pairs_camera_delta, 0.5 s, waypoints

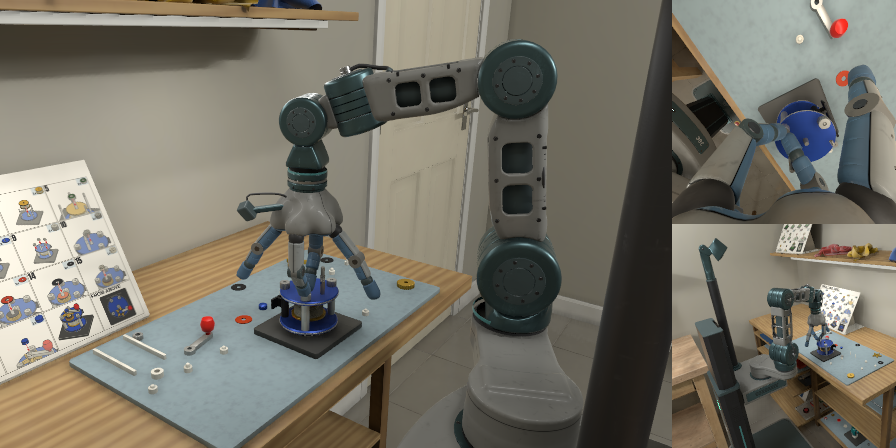R -47 95 933, -3 95 32, 29 -30 91, 0, tips 0 -8 157, 108 0 150, 0 8 157, -109 0 149. Base. Camera 507, 2 -95 -32

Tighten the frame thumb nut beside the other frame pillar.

position x=+0 y=+1 z=+0 rotation rx=+1.6 ry=-59.3 rz=-20.3 grip=+11 thumb thumb_x=+0 thumb_y=-6 thumb_z=+0 index index_x=+15 index_y=+0 index_z=-12 middle middle_x=+0 middle_y=+6 middle_z=+0 ring ring_x=-15 ring_y=+0 ring_z=-11 | base forward=+0 left=+0 turn_left=+0.0
